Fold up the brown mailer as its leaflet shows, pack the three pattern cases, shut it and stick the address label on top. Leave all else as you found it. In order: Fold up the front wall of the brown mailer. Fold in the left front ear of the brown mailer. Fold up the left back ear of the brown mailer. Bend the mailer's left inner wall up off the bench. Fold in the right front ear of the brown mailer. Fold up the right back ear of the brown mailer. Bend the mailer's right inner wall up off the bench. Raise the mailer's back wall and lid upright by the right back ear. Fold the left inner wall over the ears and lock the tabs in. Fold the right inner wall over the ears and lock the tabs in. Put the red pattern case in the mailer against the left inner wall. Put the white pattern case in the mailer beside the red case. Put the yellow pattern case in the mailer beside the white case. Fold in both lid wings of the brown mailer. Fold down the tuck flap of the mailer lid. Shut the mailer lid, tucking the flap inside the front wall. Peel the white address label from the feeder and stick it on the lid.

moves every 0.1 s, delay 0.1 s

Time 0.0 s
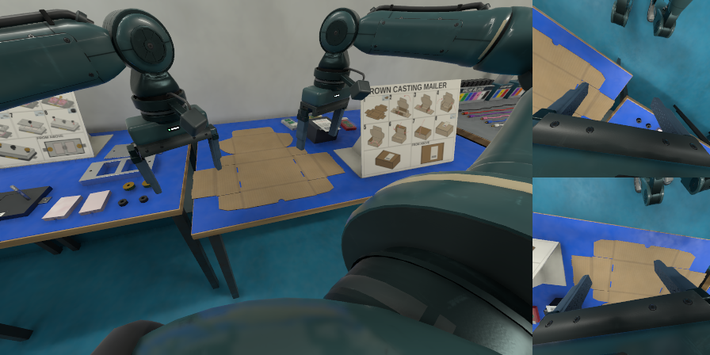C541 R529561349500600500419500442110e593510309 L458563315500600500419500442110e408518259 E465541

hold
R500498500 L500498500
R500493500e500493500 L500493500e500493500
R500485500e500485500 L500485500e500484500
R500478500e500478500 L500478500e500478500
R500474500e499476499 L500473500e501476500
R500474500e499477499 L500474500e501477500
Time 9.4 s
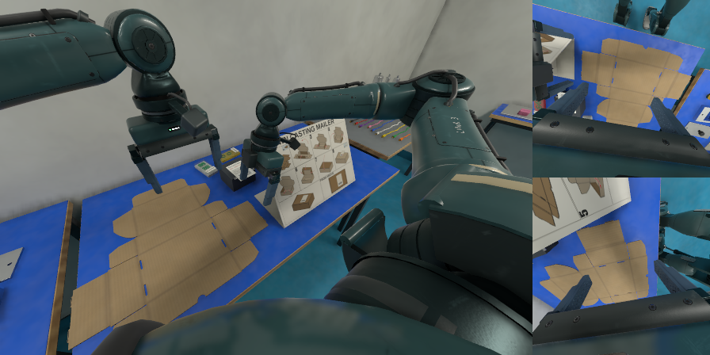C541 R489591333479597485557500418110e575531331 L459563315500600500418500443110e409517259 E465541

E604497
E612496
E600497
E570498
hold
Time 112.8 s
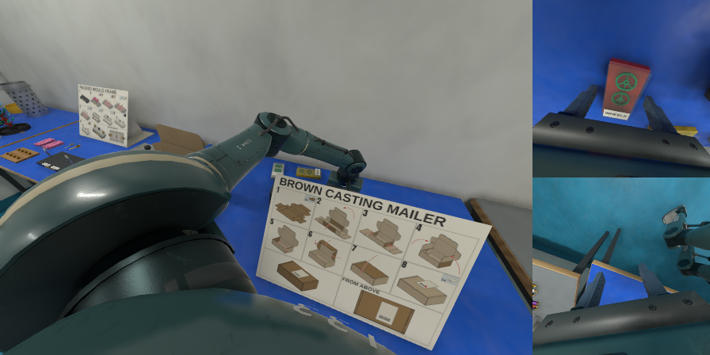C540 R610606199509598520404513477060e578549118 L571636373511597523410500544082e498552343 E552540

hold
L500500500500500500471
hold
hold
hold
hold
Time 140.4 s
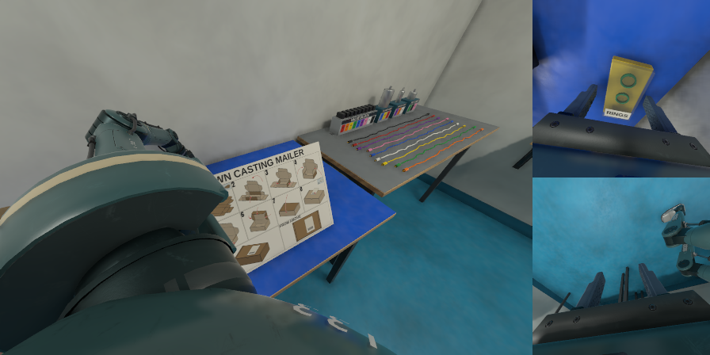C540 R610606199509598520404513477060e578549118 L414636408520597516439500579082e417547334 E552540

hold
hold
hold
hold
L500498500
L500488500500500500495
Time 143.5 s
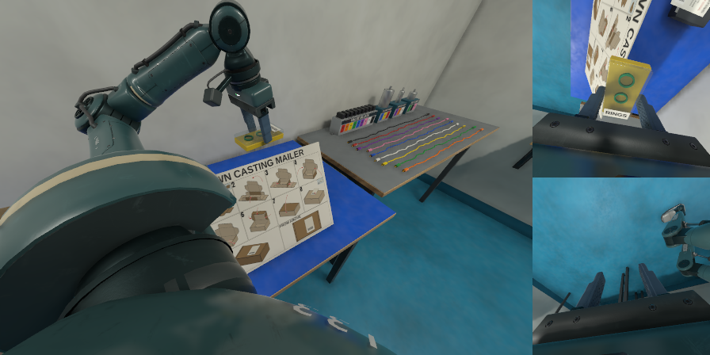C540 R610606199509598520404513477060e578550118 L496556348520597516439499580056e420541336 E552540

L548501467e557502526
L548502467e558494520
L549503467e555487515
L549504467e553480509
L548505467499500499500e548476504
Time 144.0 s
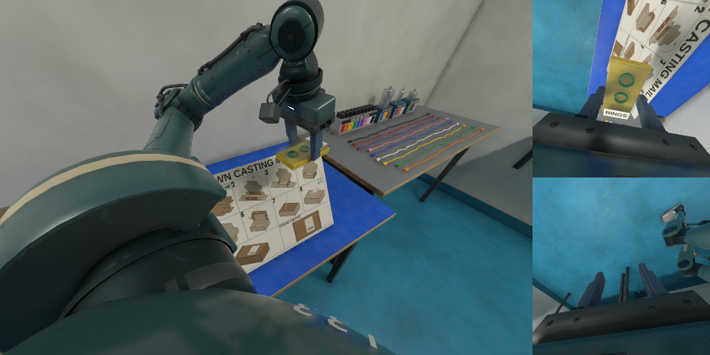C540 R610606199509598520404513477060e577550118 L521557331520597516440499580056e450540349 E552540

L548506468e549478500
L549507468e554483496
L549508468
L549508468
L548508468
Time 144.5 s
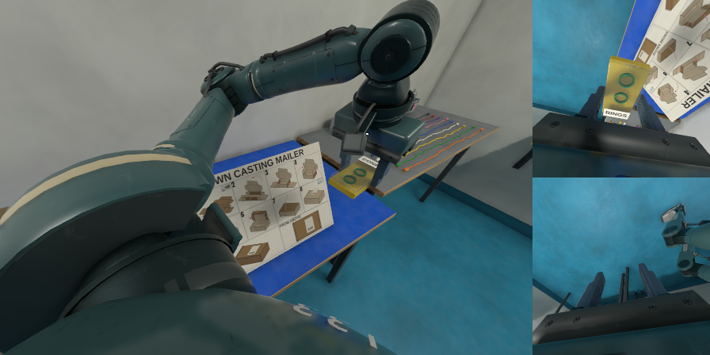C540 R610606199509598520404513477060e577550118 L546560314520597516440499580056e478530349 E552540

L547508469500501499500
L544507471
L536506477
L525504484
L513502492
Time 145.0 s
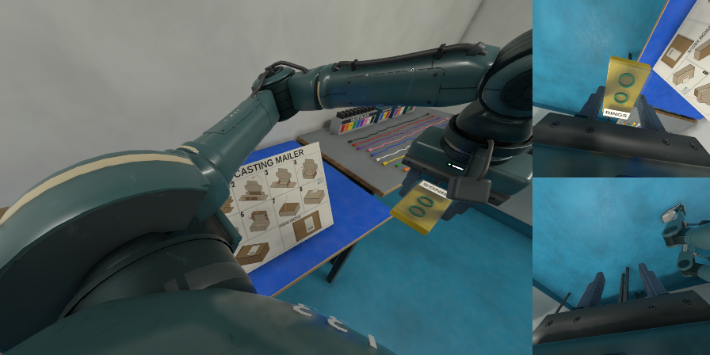C540 R610606199509598520404513477060e577550118 L569564298520597516440499580056e504529339 E552540

hold
hold
hold
B499500503
L500500500 B495501512
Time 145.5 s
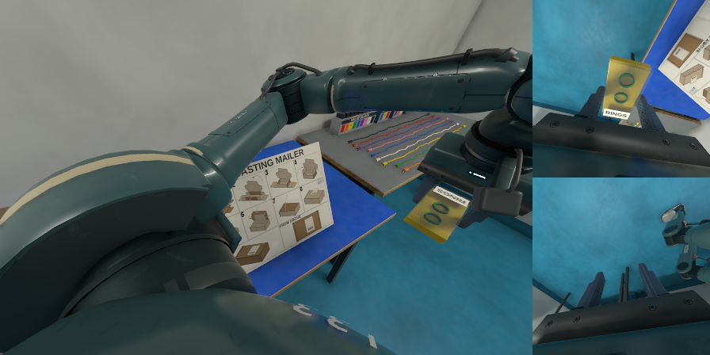C540 R610606199509598520404513477060e577550118 L572565296521596516440500580056e507529337 E552540

B489501524
B482501537
B476502549
B472502560
B468502568
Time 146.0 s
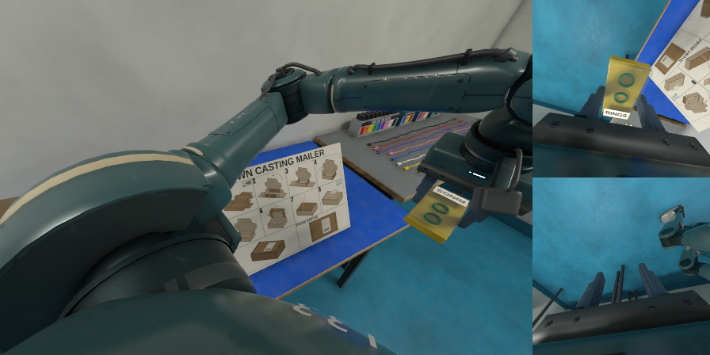C540 R610606199509598520404513477060e577550118 L572565296521597516440500580056e506529338 E552540

B466502574
B464502578
B463502580
B463502579
B464502576
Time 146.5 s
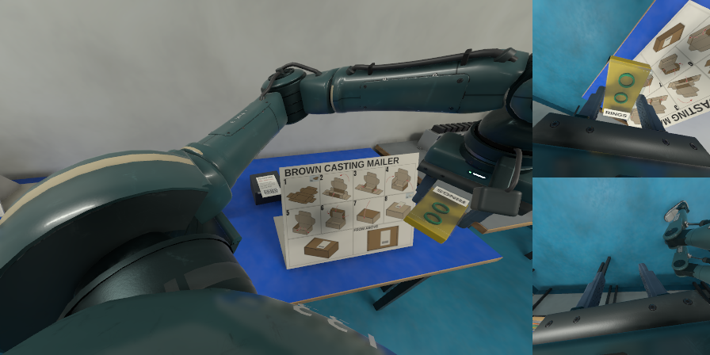C540 R610606198509598520404513477060e578550118 L572565296521597516441500580056e507529337 E552540

B467501571
B470501564
B475502554
B480502543
B486501531
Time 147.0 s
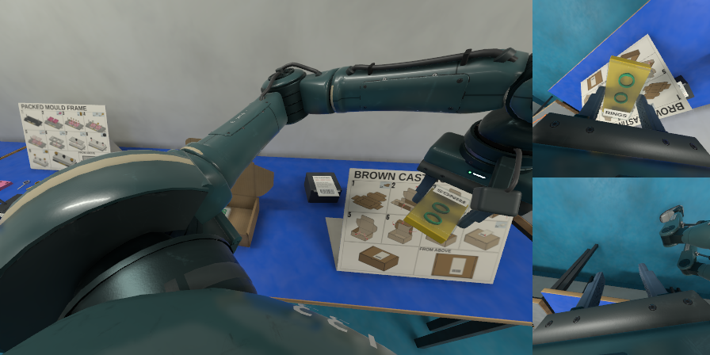C540 R610606199509598520404513477060e578550118 L572565296521596516441500580056e507529338 E552540

B492501518
L501500500500500501500 B497501508
B499504510
B498509521
B495515535
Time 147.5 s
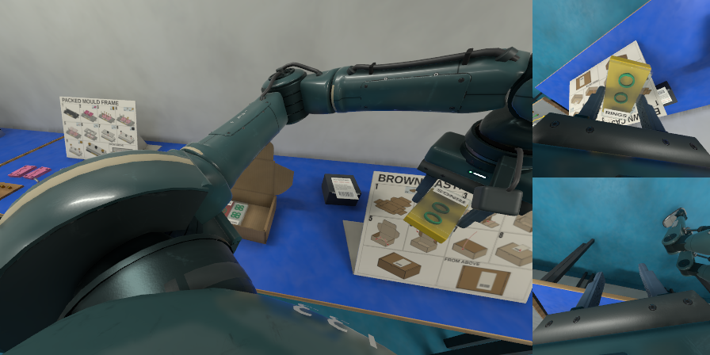C540 R610606199509598520404513477060e577550118 L572565296520597516441499580056e507529338 E552540

B492520547
B491524557
B489527565
B488529572
B487531577
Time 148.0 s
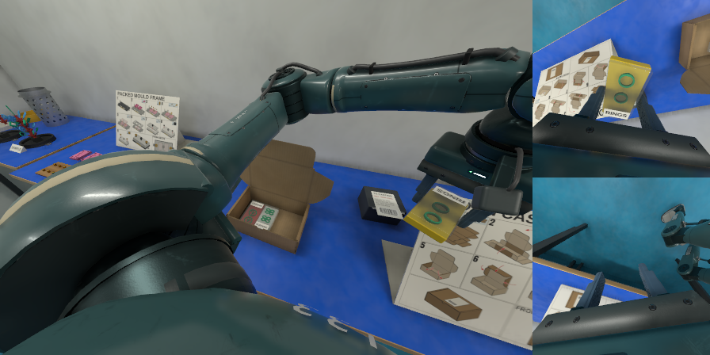C540 R610606199509598520404513477060e577550118 L572565296520597516441499580056e507529338 E552540

B487532579
B487533579
B488532577
B489529572
B490526565
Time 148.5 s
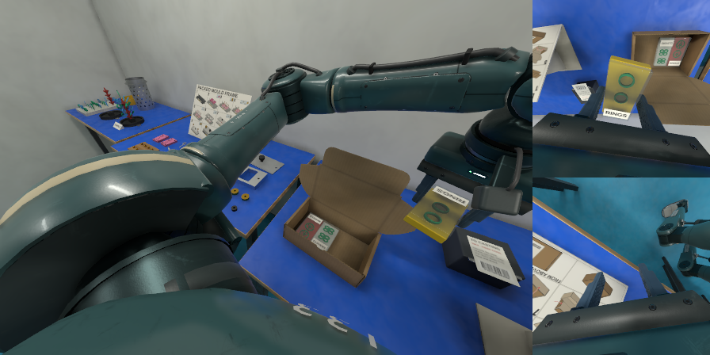C540 R610606198509598520404513477060e578550118 L572565296520597516441500580056e507529337 E552540

B491523557
B493519547
B495514535
L501500499 B497509522
hold
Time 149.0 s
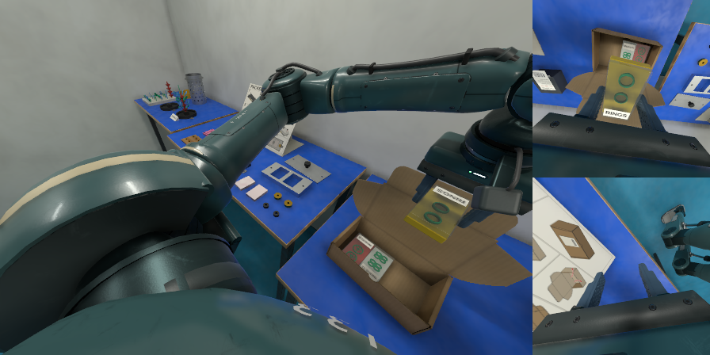C540 R610606198509598519404513477060e578550118 L572565296521597515441500580056e507529337 E552540

hold
hold
hold
hold
L503510498
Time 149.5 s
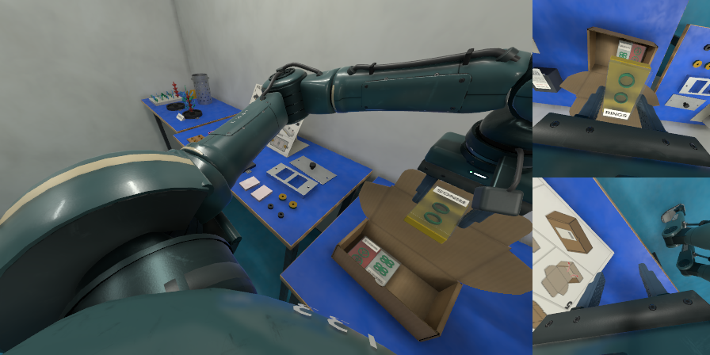C540 R610606199509598520404513477060e577550118 L572565296520597516441499580056e507529337 E552540

L508522496
L513535494
L516543493
L517547491
L518549490
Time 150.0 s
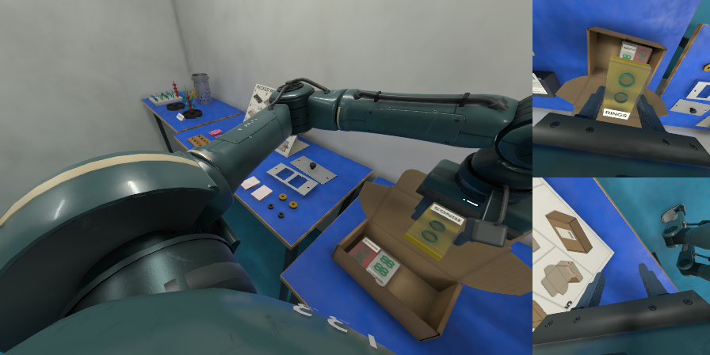C540 R610606199509598520404513477060e577550118 L577578294520597516441499580056e511536336 E552540

L518549491e513522491
L518549491500500499500
L517546491
L515543492
L512534494
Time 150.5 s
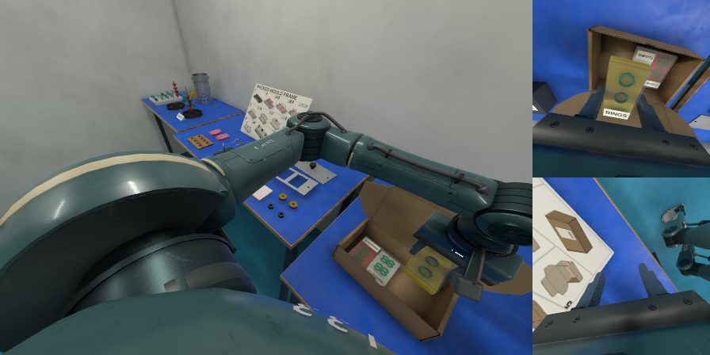C540 R610606199509598520404513477060e577550118 L586603289521597516440499580056e518548330 E552540

L509524496
L505512497
hold
hold
hold
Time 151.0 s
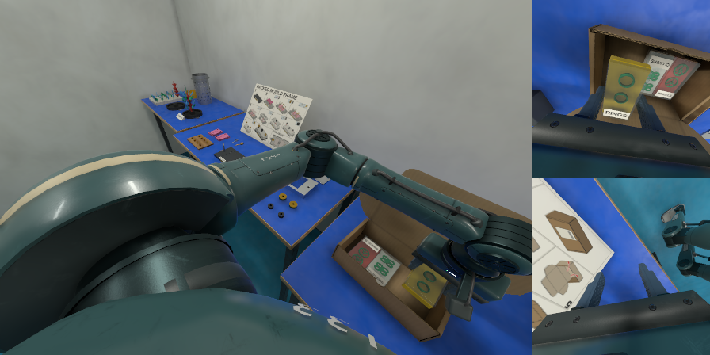C540 R610606199509598520404513477060e577550118 L590614287521596516440500580056e521554327 E552540

hold
E498500
E482500
E453500
E418500
E387500
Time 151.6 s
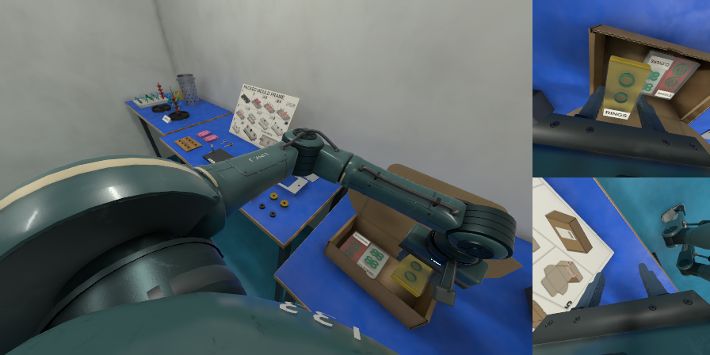C540 R612606210507598520406513467060e588550127 L583614296519596518433500574056e510554329 E546540

E369500
E368500
E383500
E414500
hold
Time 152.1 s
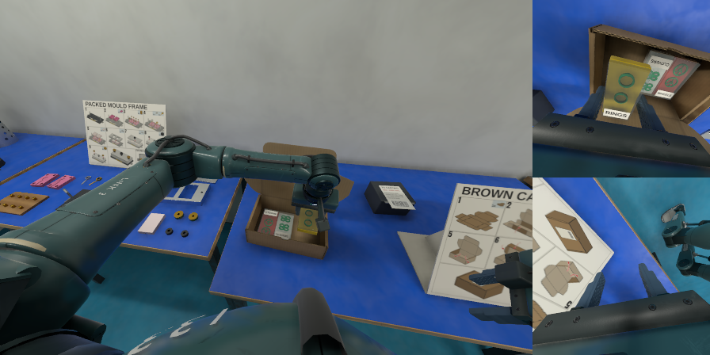C540 R598606282493598520444513418060e629550201 L524614334505596526402500519056e446554316 E509540

hold
hold
hold
hold
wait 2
L501511498
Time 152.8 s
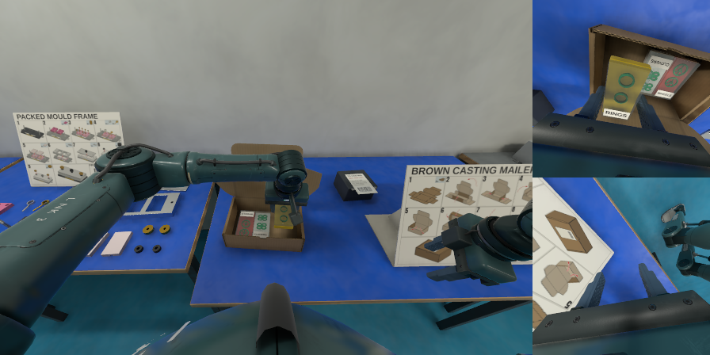C540 R591606293491598520455513412060e631550216 L511614337502596526400500507056e436554310 E502540

L502523496e504508499
L502531497
L501532500
L500531500
L500528500
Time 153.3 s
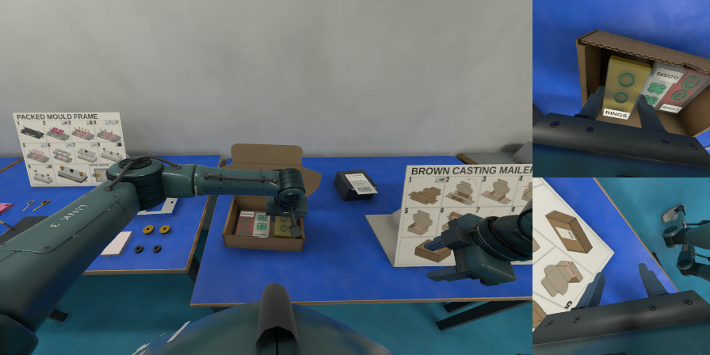C540 R591606293491598520455513412060e631550217 L512627336502597526400500507056e437559309 E502540

L500523499
L500518500
L500510500
hold
hold
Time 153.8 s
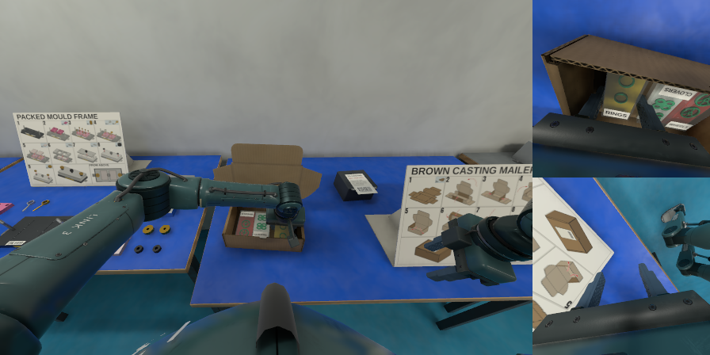C540 R591606294491598520455513412060e631550217 L512636336502596526400500507056e438565307 E502540

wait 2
R496498504500499500500 L500500500500500500510
R492496508499498500500 L500498500500500500505
R489495510499498500500 L500490500
R488494511499498500500 L500479501
R485493513499497500500 L500466500e497479505
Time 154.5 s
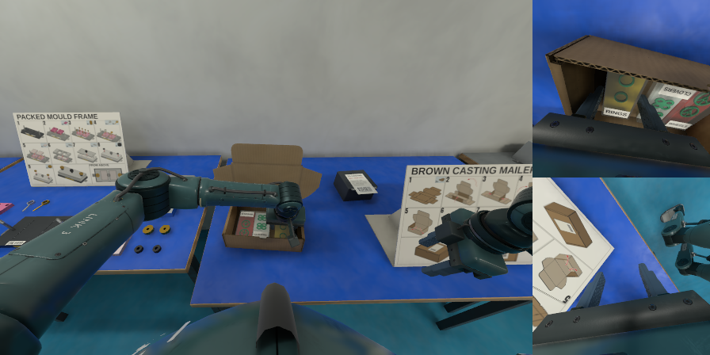C540 R588605296490598518457513411060e631548221 L512634335502597526400500507061e438565308 E502540

R483492516499496501500 L500457500
R481491517499496501500 L500452500
R481491518499496500500 L500449500500501500500
R480491518499496500500 L500446501500504500500
R480491518499496501500 L500445500499506500500
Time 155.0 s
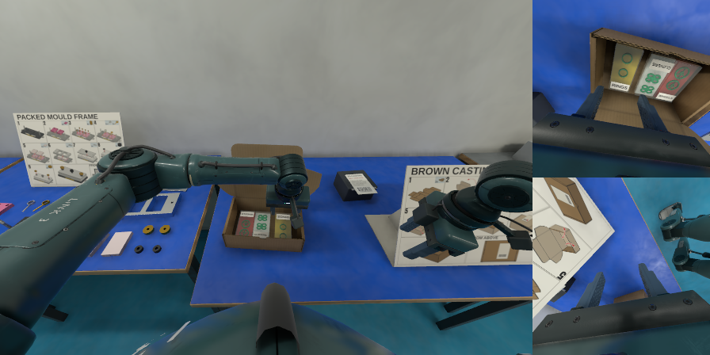C540 R579601304489598516462510408060e631541237 L512612336502596526400500508061e436553310 E502540

R480490518499496501500 L500445500499507501500e498470502
R480490518499495500500 L499445500500507501500e498469500
R480491519499495500500 L492449502500511501500e489472498
R480491519499496501500e488486528 L483456504499517501500
R480490518499496501500 L474468506499521501500
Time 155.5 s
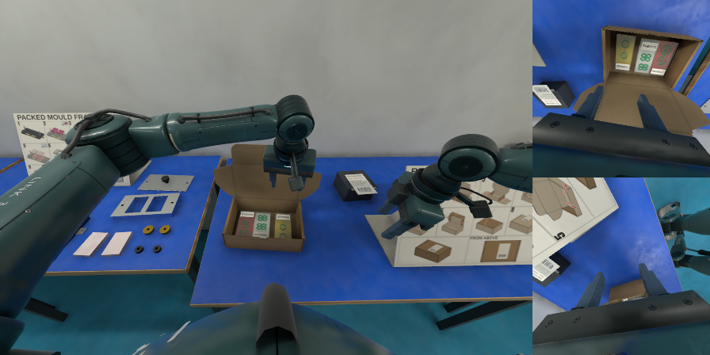C540 R568596314487598512470508405060e627535253 L510584336505597525402499522061e433539310 E502540

R480490518499496500500 L470480507499522501500
R480491518498496500500 L467492507499523501500
R480491519498495501500 L466498508499524502500
R480491518499495501500 L465501508499524502500
R480491518499496501500 L465501508499523502500
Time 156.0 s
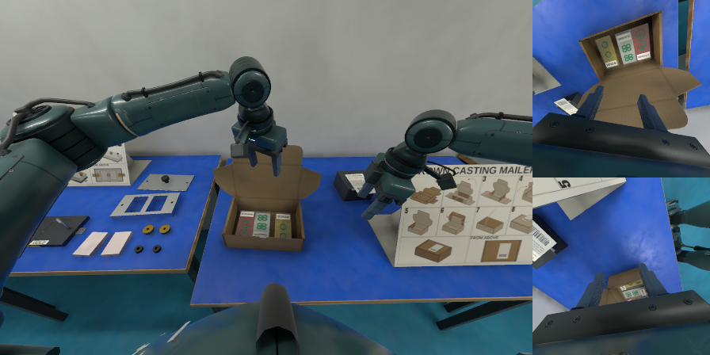C540 R558591323485599508478505403060e620528267 L495574339512597520419498558061e417536307 E502540

R480491518499496500500 L465502507499523501500
R481491519499496500500 L466503507499524501500
R481491518499496500500 L468505507499524502500
R482491517499496501500 L469506507499523502500
R482491516499496501500e481493517 L469508506499523502500
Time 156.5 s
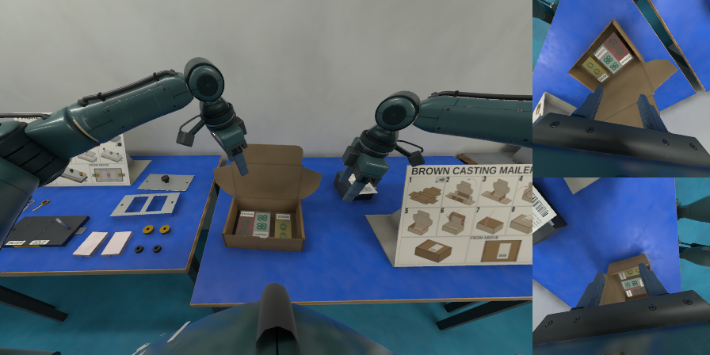C540 R548586333484599505485502401060e610525279 L477575343517598512450498587061e404540301 E502540

R483492516499496500500 L469509506499524501500
R485493514500497500500 L469509506499524501500
R489495510500498500500 L471509506499523502500e488502493
R492496508500498500500 L474508505499521502500
R492496509499498501500 L479508506499518501500
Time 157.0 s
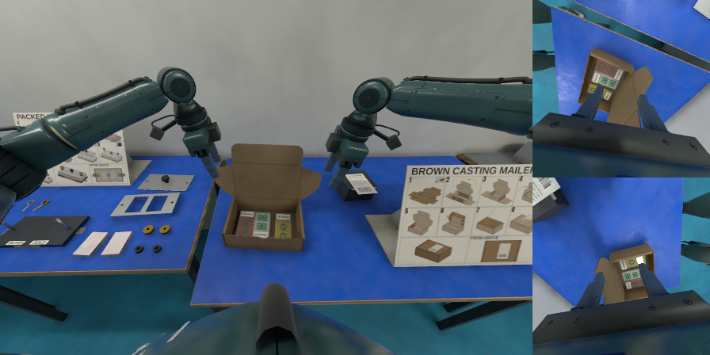C540 R540583340483599502491501400060e602523286 L461580346518598502490499600061e396543297 E502540

R494499515 L489507513499511501500
R496502523 L500504521
R498508528 L507507527
R497513528499500500500 L508512527500499500500
R495520518 L508520518
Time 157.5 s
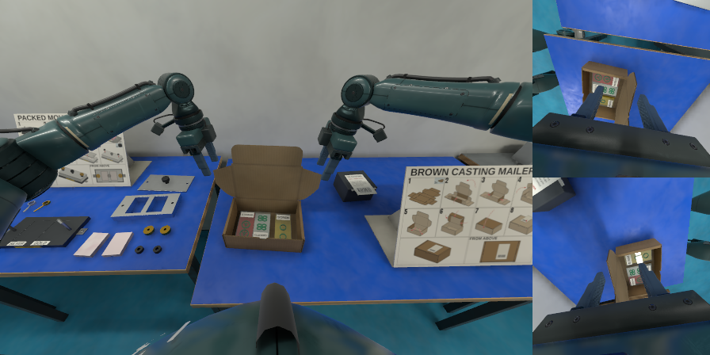C540 R537584349482598501493499400060e595525292 L457584355517599498508501600061e399545299 E502540

R495525507 L506525507500500500500
R496525501 L505525500
R497520500e497507503 L504521499
R498512500e498501501 L502513500e499503500
R499504500
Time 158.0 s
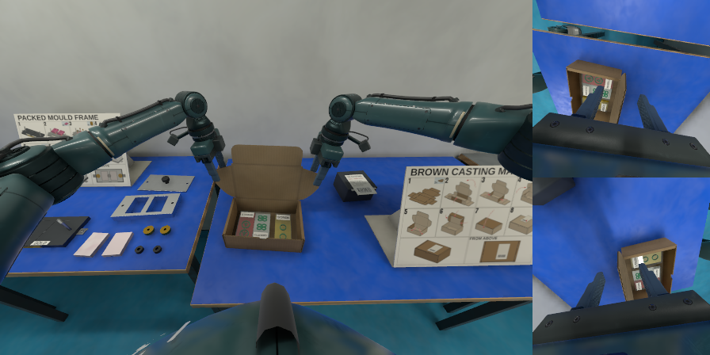C540 R534595354482598500493498400060e590531296 L460595359517598498507501600061e404550302 E502540

hold
hold
R500500500500500499460 L500500500500500500460
R500500500500500500460 L500500500500500500460
R500500500500500500460 L500500500500500500460
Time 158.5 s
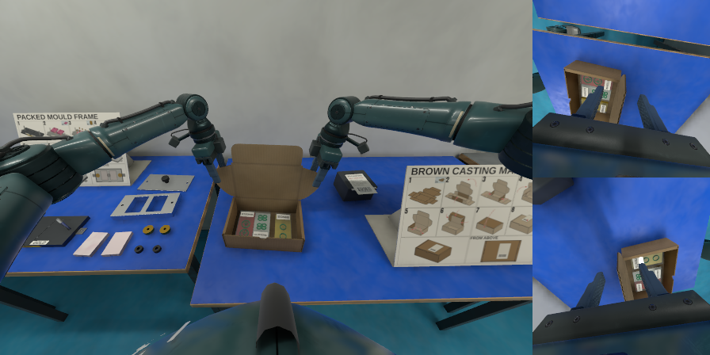C540 R534595354483598500493498400060e590530296 L460596359517599498507501600059e404549302 E502540

R500500500500500500460 L500500500500500500460
R500500500500500500460 L500500500500500500460
R500500500500500500467
hold
hold
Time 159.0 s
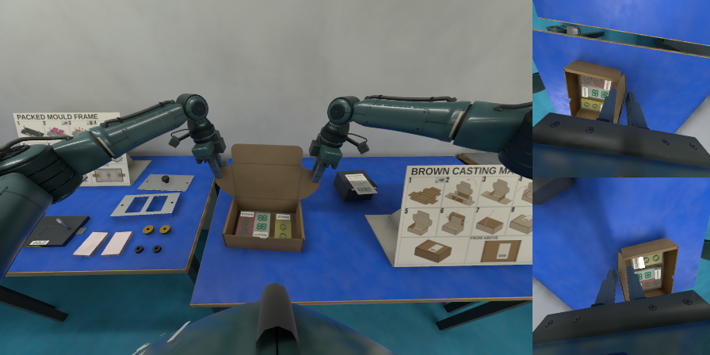C540 R534595354482598500493499400015e590530296 L460596359517599498507501600014e404549302 E502540

hold
hold
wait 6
R500500500500501500500 L500500500500499500500
R500500498500508500500 L500500497500492500500
R499500495501515500500 L501500495500485500500
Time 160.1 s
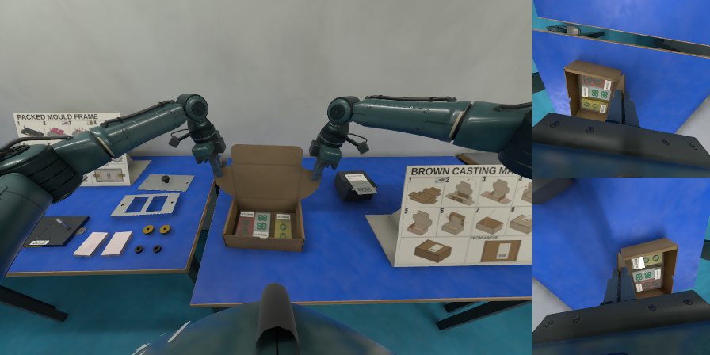C540 R534595354482598500493498400002e590530296 L460596359517599498507501600002e404549302 E502540

R498501494501518500500 L502500493501482500500
R497501494501519500500 L502500493501481500500
R497501494500519500500 L502500493500481500500
R497501494500519500500 L503500494500481500500
R496501494500519500500e501491497 L503500494500481500500
